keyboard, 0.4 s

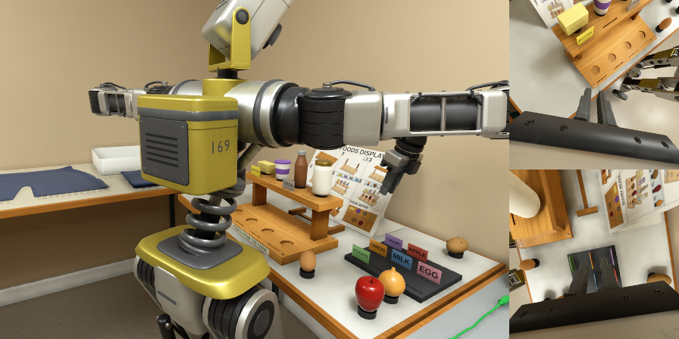R 390 259 869, -18 95 26, 84 1 55, 22. L -155 198 1164, 44 88 -14, -31 0 -95, 12. Base. Camera 462, 1 24 97, 100 -3 0

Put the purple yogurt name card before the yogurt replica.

R> d46 f80 s5 k2 e1 l2
